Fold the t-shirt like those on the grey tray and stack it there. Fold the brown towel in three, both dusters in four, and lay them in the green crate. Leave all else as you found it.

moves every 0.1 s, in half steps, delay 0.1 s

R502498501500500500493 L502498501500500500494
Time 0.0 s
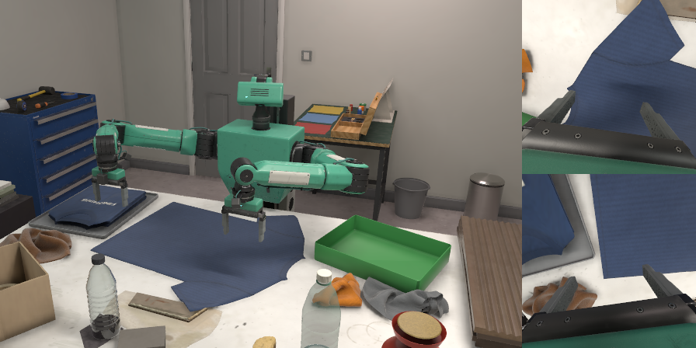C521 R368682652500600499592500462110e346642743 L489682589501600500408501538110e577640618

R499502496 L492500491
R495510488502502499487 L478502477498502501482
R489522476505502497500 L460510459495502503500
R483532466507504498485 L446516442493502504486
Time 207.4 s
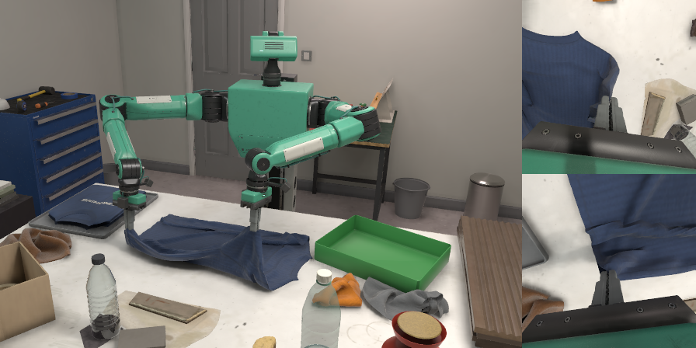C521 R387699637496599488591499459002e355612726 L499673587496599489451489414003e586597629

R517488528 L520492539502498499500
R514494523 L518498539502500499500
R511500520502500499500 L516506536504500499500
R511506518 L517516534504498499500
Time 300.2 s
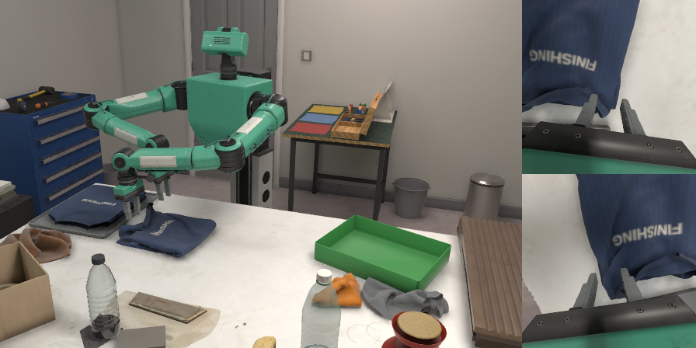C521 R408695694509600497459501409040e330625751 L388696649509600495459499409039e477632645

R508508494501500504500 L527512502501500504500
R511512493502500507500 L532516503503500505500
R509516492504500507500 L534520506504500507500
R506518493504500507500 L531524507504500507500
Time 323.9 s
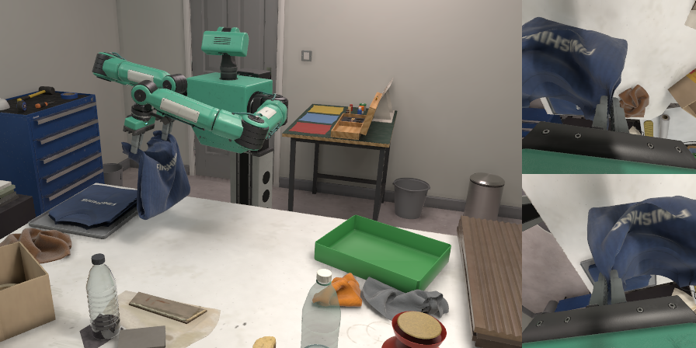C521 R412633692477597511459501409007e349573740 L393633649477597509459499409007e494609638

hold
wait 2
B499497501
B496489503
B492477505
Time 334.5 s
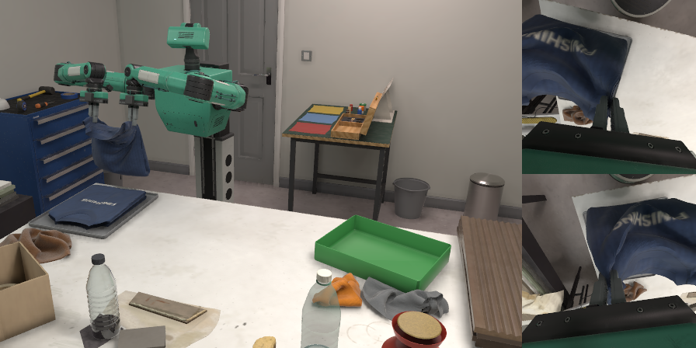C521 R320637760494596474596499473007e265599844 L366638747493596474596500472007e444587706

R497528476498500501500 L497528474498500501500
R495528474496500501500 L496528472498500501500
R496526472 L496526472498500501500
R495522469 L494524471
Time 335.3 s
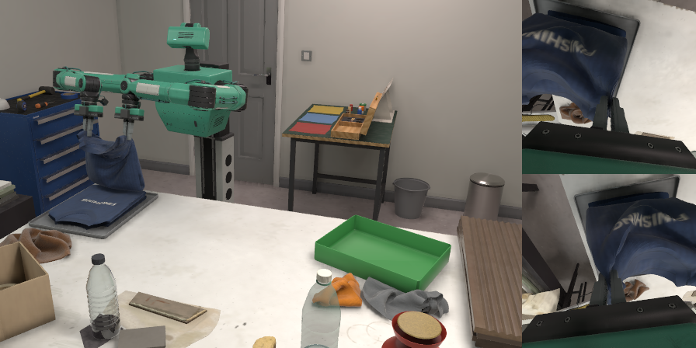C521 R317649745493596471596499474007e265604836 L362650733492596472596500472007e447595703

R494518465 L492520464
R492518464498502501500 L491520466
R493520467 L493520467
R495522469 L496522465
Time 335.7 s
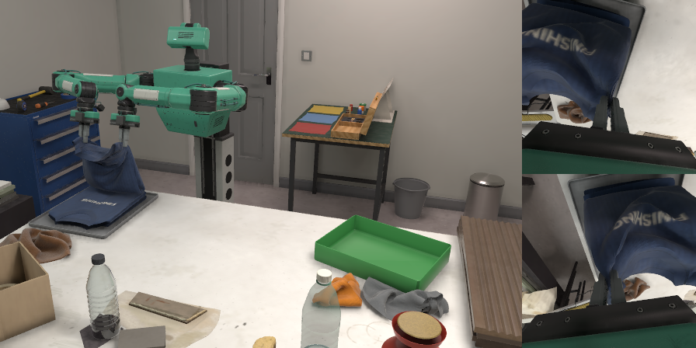C521 R314654737493595471596499473007e266606831 L359655725492595471596500472007e448598702

R493522469e508502473 L495522467
R495524469e508504473 L493522469
R495524469500500500500 L493524469
R494526471 L495526469
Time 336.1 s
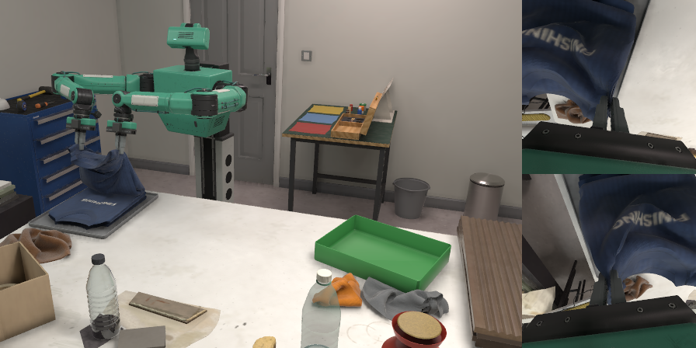C521 R313659731493595471596499473007e268608826 L358660718492595471596500472007e449602701

R494526471 L494526471
R494524471500500500500 L494526471
R495526474 L495526474502498501500
R497524476502498501500 L495524475
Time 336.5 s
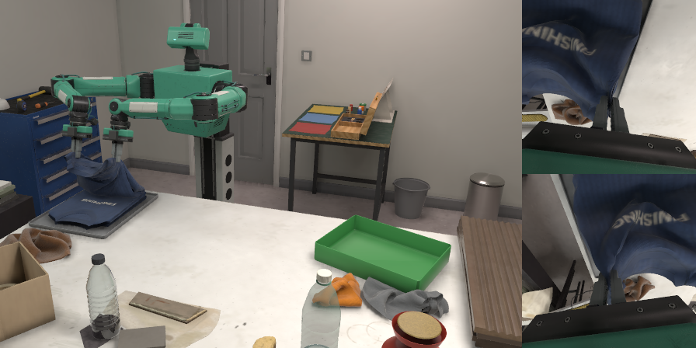C521 R311666724493596471596499473007e269611821 L356667711492595471596500472007e449606701

R498520479 L496522478
R499518483 L497520482
R497514489 L500514487
R500508494 L500508492
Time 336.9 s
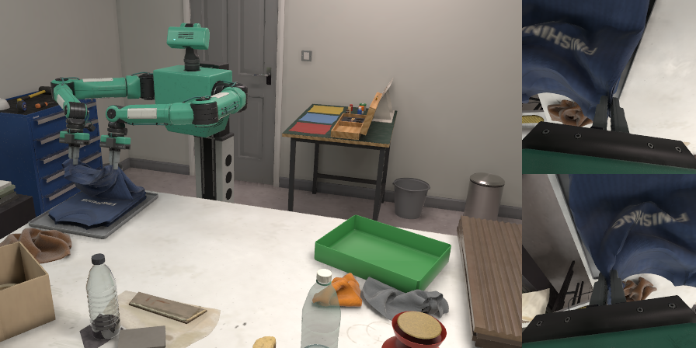C521 R310671720493596472596499474007e270613818 L354672706492596472596500473007e449609701

R501502496
L502498501
hold
hold
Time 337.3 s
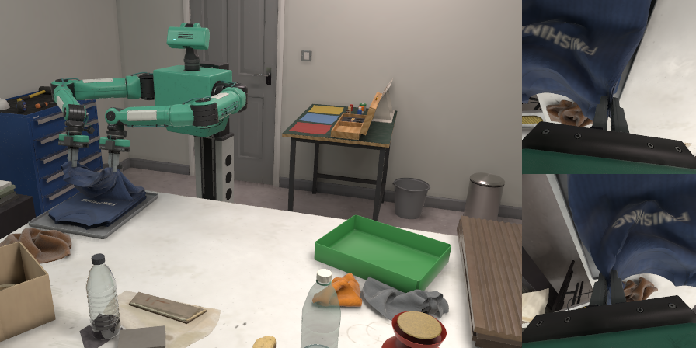C521 R309672719493596472596499473007e271613817 L354673706492596472596500473007e449609701

hold
hold
L504496501
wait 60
R502502499 L501504496
R500508494 L500508494502500501500
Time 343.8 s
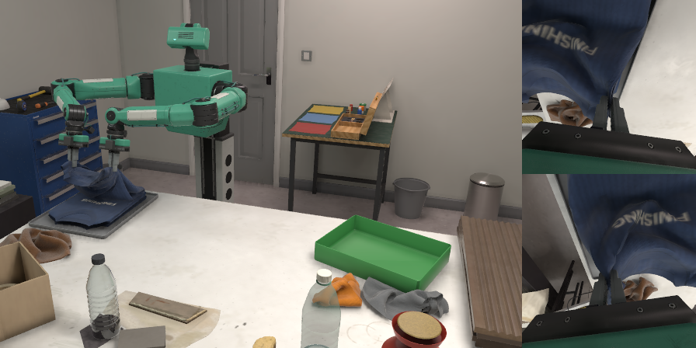C521 R309672719493596472596499473007e271613817 L354673706492596472596500473007e449609701

R497516489502500499500 L499516489
R496520484 L498520485502500499500
R497524482502500501500 L497526482
R496528480504500501500 L496530480502500499500e494516500
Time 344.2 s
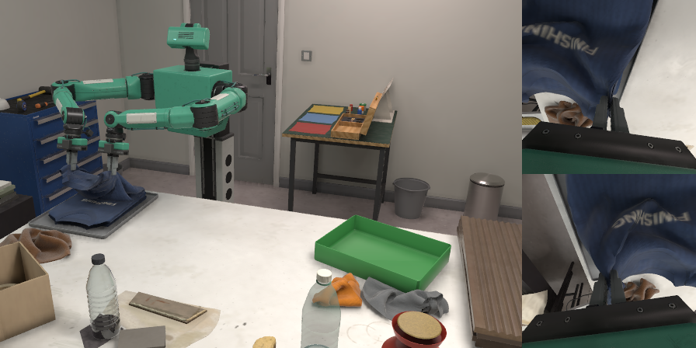C521 R308676716494596473596499473007e272615814 L353677703493596473596500473007e448612701

R496530480504500499500 L496530478504500499500e493516502
R496532480 L496530478
R496532480502500499500 L496532480502500501500
R496530480502500499500 L496532480504500501500
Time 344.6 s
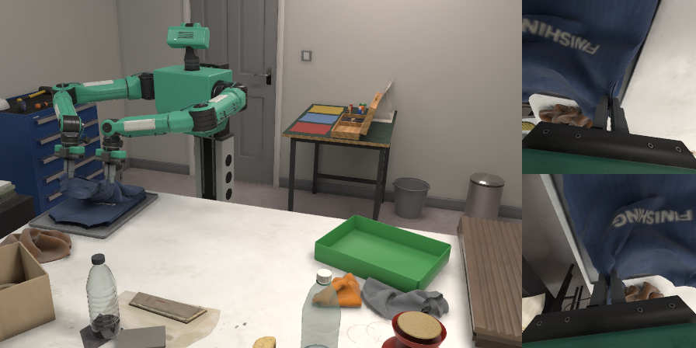C521 R307684711494597476596499473007e275619809 L352684698493597476596500473007e447616701

R497532482504500499500 L497532482504500499500
R497532482 L497532482504500499500
R497530482506500500500 L495532482506500500500
R495532482509500498500 L498532480507500498500
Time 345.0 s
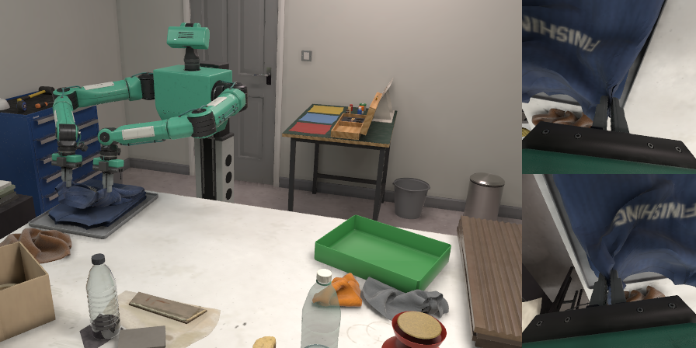C521 R305691706495598479596499473007e278622804 L350692693494598479596500473007e445621702

R498532480509500498500 L498532480509500497500
R497532482509500498500 L497534482509500498500
R498532485507500498500 L496534484509500498500
R500530487507500498500 L498530487507500498500
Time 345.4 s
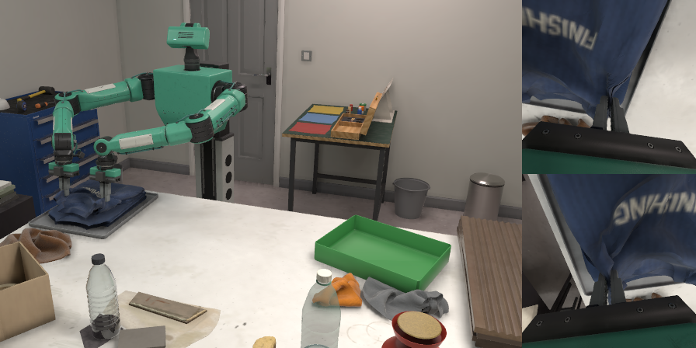C521 R304700701497599487596499473007e283626798 L349701688496599487596500473007e442626703

R499528489509500498500 L499528489507500498500
R500528492509500498500 L498526491509500498500
R499524496507500498500 L500524494509500498500
R501518496507500498500 L501520498506500500500
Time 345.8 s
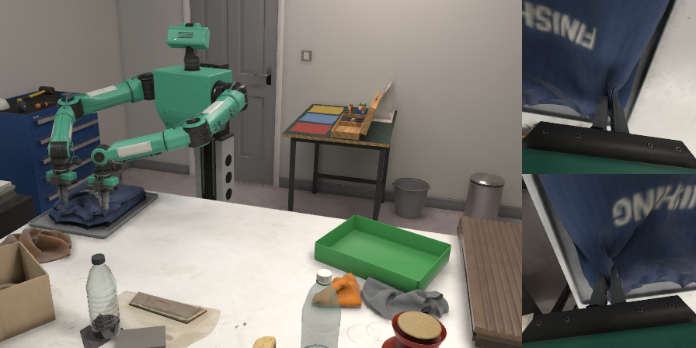C521 R304706699499600493596499473007e287630793 L348707686498600493596500472007e439631705

R502514499 L501514498504500499500
R502512499502500499500 L502510499502500499500
L502508501
hold
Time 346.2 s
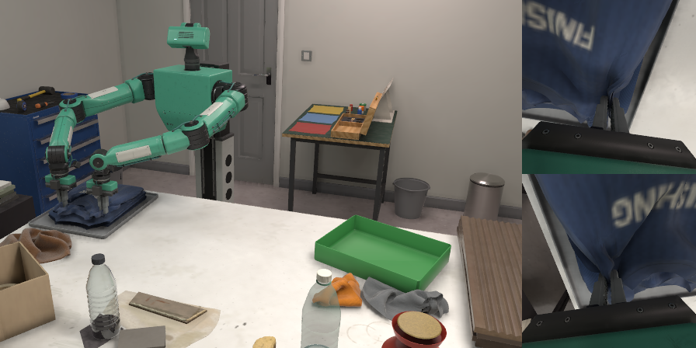C521 R303708699500600496596499473007e289631791 L348709685499600496596500472007e438632706

hold
hold
hold
R503500503 L504500501
R503494503500500500507 L504494501501500498507
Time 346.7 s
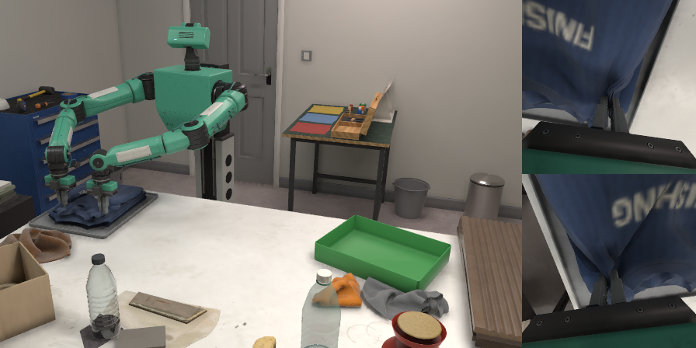C521 R304708699500600497596499473007e289631791 L348709685499600496596500472007e438632706

R501494504 L508494500
R496494505500500500514 L511494499500500500520
R488494507 L518494497
R483494507499500502514 L522494496500500500514
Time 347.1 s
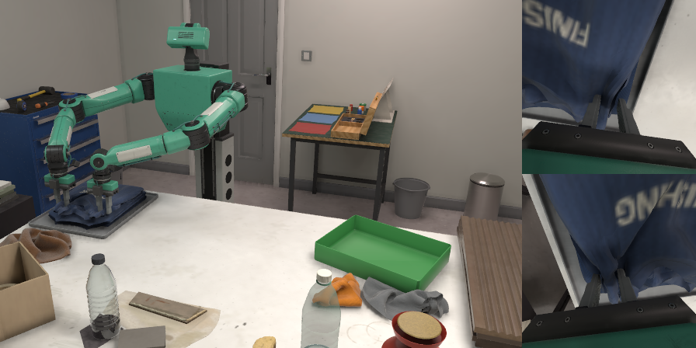C521 R301707700500600497596499473038e288630792 L351708684499600497596500472038e440631705

R479496508 L525496495
R479496508500500500510 L524496497500500500510
R479494508 L526496495
R479490506500500500503 L525490495500500500503
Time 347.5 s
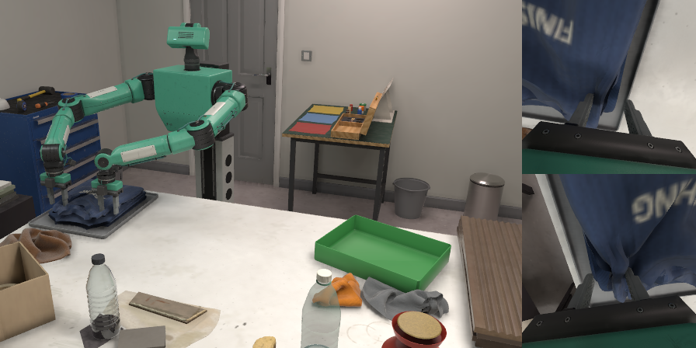C521 R297706701500600497596499473052e286630794 L356708683499600497596500472052e445631703

R481474507 L522474496
R481456507 L522454496
R484438504 L518438495
R487426502502500499497 L516426494502500501496
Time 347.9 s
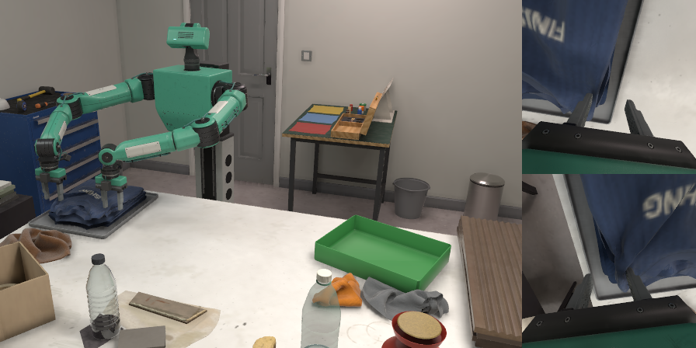C521 R293698702500600497596499473055e284626796 L360699682499600497596500473055e451626701

R490420497504500499500 L511422493504500499500
R492424493 L509424490
R494436492502500499500 L504434493502500499500
R495448494502500499500 L502446494502500499500
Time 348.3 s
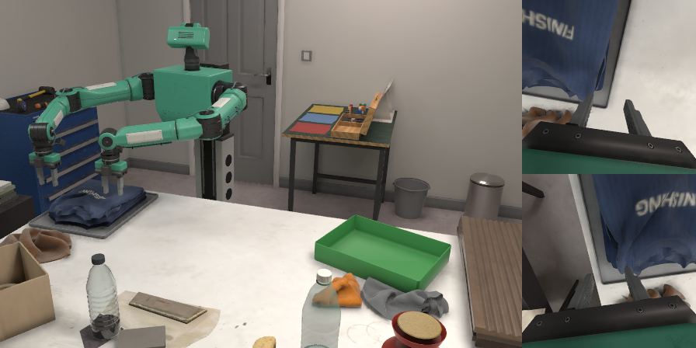C521 R290682700501600499596499473052e284618795 L361683680500600499596500473051e453618700

R500470500 L499470498
R502488501500500500497
R501498502500500500497
hold
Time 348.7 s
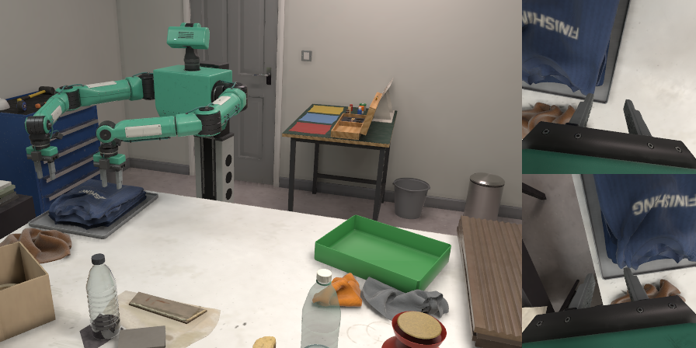C521 R290678700501600500596499473049e284617794 L361679679500600500596500473051e452617700

hold
hold
R507506496499500502495 L492506498500500500493
R514516489499500502483 L481516494500500500482
R520528483 L471528491
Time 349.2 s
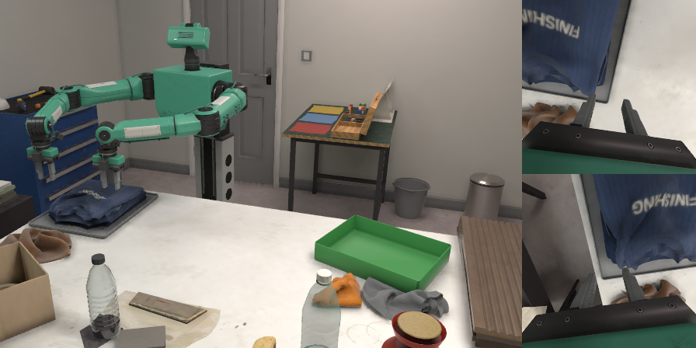C521 R291680699501600500596499473032e285618793 L359681678500600500596500473033e449618701

R522536482500500500488 L466534490499500502488
R524542482 L465540492
R524542484500500500489 L468542495500500500488
R522542488 L471544498
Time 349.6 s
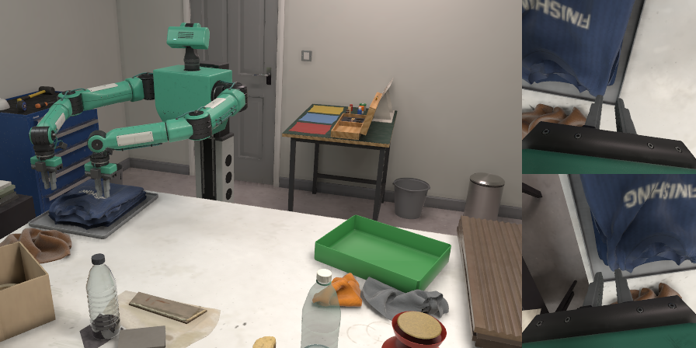C521 R296689694501600500596499473008e290622788 L351690676500600500596500472008e440623704

R519544491 L479544500
R516546494 L484544504
R513542498500500500492 L490544505499500502492
R511538499 L492542506
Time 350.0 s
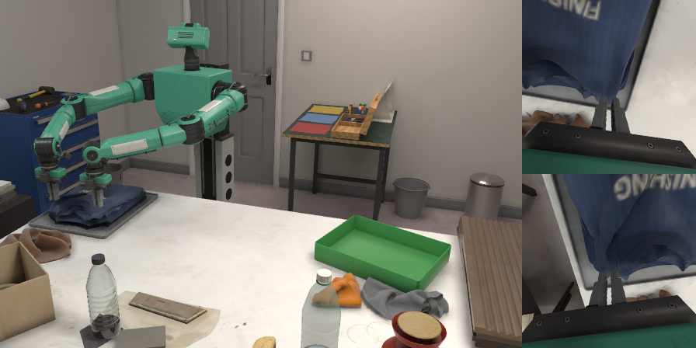C521 R299700693501600501596499473000e294628785 L346700676500600500596500472000e434628707

R509532498 L494534505
R508526500 L499526504
R504516501 L499518502
L501508502
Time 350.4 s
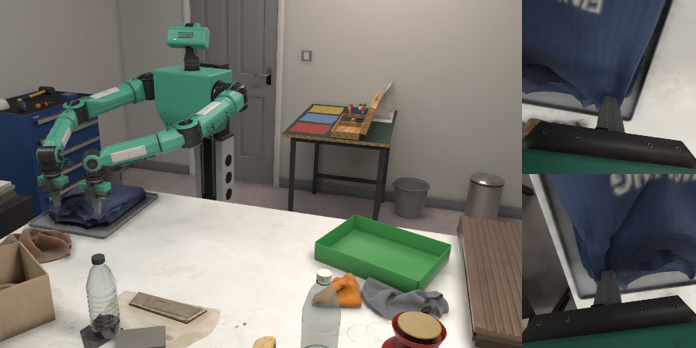C521 R300706692501600501596499473000e296631784 L345707677500600500596500472000e432632709

R503500503
R503498503
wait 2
R501498502 L502500501
R501500502
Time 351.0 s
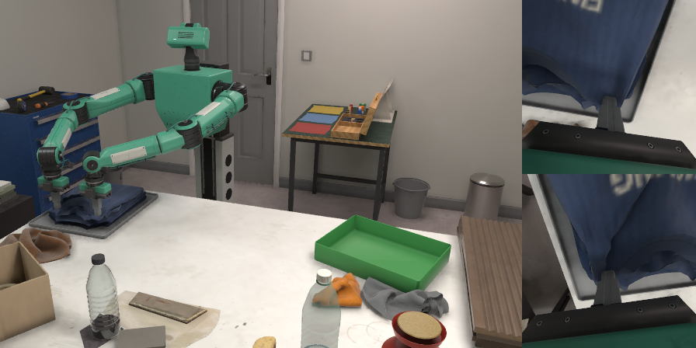C521 R300706692501600500596499473000e295631784 L345707677500600500596500472000e432632709

R501502502 L501502502
hold
R504502501 L503502503
hold
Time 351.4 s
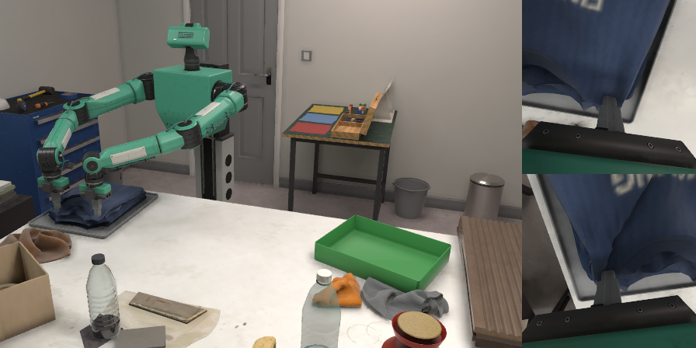C521 R300707692501600500596499473000e296632784 L345708677500600500596500472000e431633709

R501502502 L504502501
hold
R501502502 L501500502
L501500502
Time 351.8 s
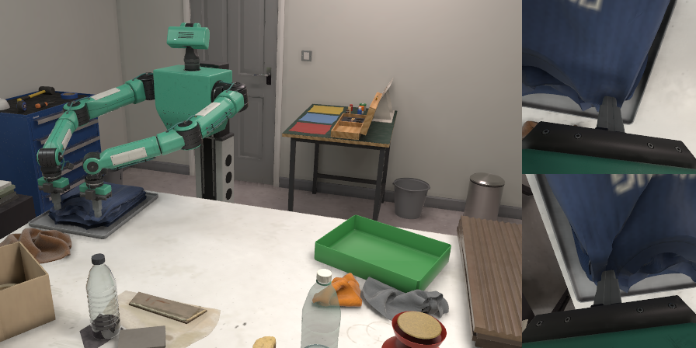C521 R300708692501600500596499473000e296632784 L345709677500600500596500472000e431633709

R503502503 L501502502
R501502502 L504502501
R498500501 L506502500
R495500503 L509500498
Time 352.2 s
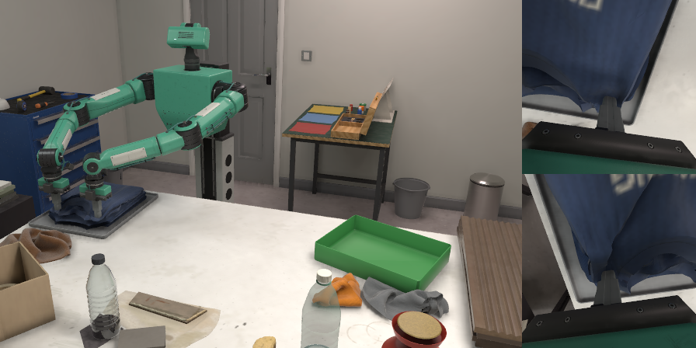C521 R300708692501600500596499473000e296632784 L346710677500600500596500472000e432633709

R493500504 L511500497
R491500503 L511500497
R491500503 L511502499
R490502505 L513502500
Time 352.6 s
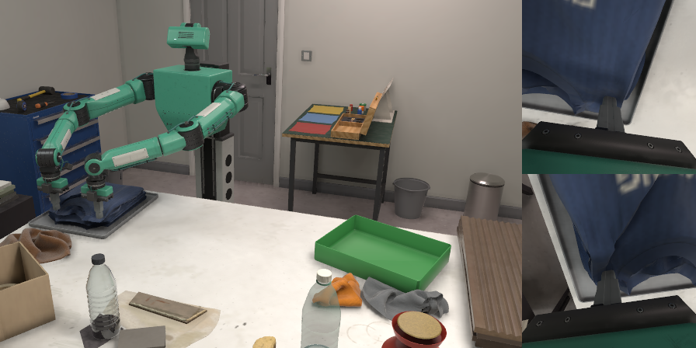C521 R298708692501600500596499473000e296632784 L347710676499600500596501472000e433633708

R490500505 L513502498
R491500503 L513500498
R491500503 L511500497
R493500504 L511500497
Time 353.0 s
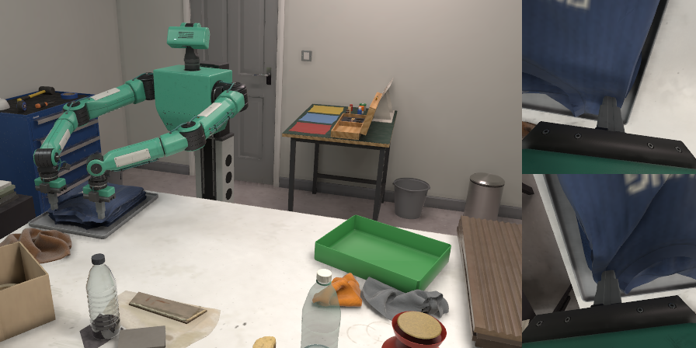C521 R296708693501600500596499473000e295632784 L350710675499600500596501472000e436633707

R493500504 L513500498
R493500504 L513500498
R495500503
hold
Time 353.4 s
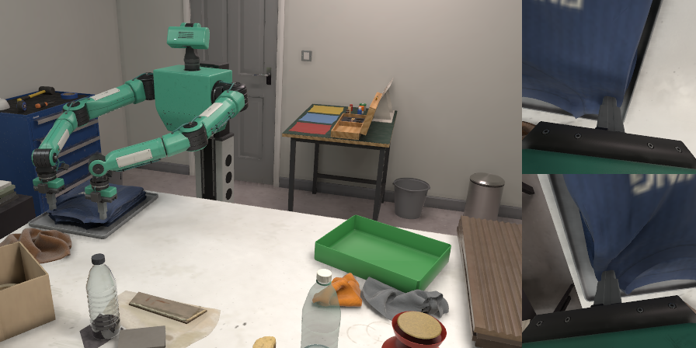C521 R295709693501600500596499473000e295632785 L351710675499600500596501472000e437633706

hold
hold
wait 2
R497480503499504502500 L504482499499504498500
R495458503499510502510 L506460500498508499510
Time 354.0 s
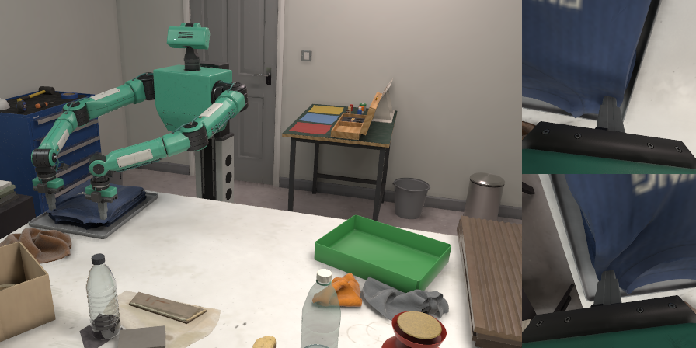C521 R294707693501600500596499472000e295632785 L352709675500600500596500471000e437633706

R497440503500516500506 L508438500500516500506
R501430502500522500504 L513428500500522500500
R499426498500526500500 L516426494500526500508
R498430493500528500507 L519432491500530500513
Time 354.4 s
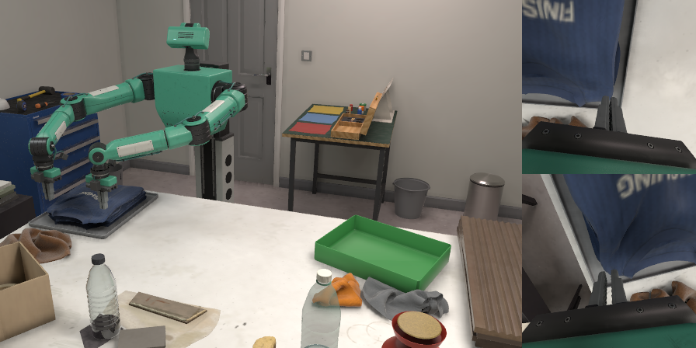C521 R293693693501600500590499457009e292625786 L354695674500600500590500457005e442625703

R498436487500530500500 L520434487500530500500
R497440482502530501506 L524436482500530500507
R496444478502530501500 L527442481500530500500
R498448472499530502506 L532446476500530500505
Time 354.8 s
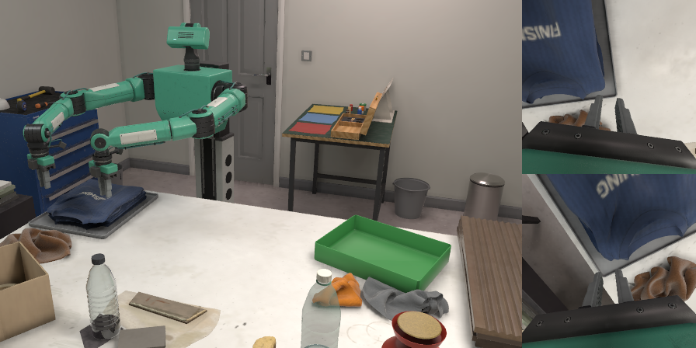C521 R292680689501600501578499437022e295618782 L359681670500600500578500437022e447618701

R498456472499528502500 L533454474500528500500
R496464472500526500503 L533462474500526500503
R499476477500520500500 L527474479500522500500
R501484484499514502500 L521482485500516500500
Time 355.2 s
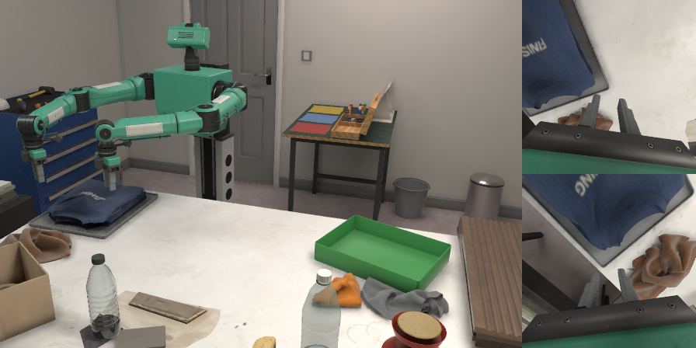C521 R291673682501600501564500423031e304615775 L365673664500600500563500423030e452614700

R500490492499508502500 L511490493
hold
L501498504
L501498504
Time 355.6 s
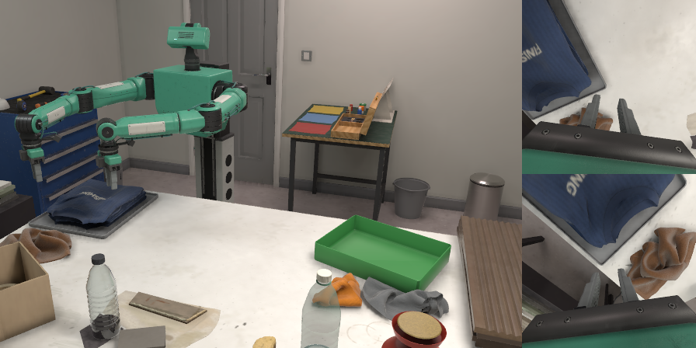C521 R291672680501600501561500421031e306614773 L366672663500600500561500421030e453613700

hold
hold
R502498507
R502498509
L499498504
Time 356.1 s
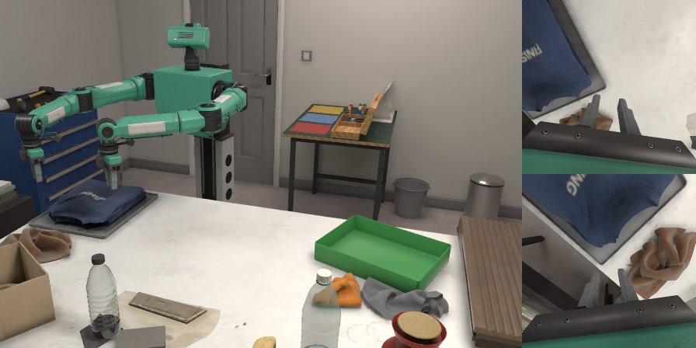C521 R291672681501600501561500421031e305614774 L366672663500600500561500421030e453613700

hold
hold
hold
B501503498
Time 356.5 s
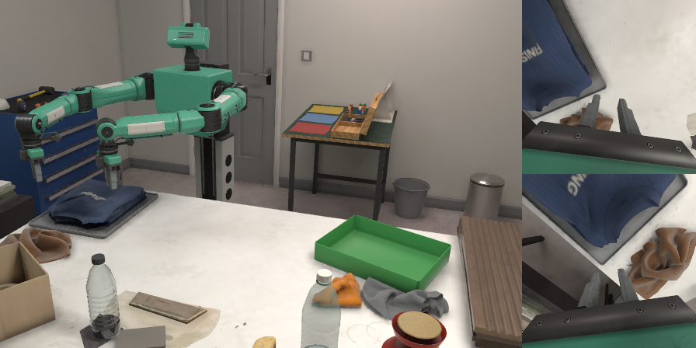C521 R291672681501600501561500421031e305614774 L366672663500600500561500421030e452613700

R503498505 B503511492
B507522484
R506498500500500500500 B511534477
B514544471
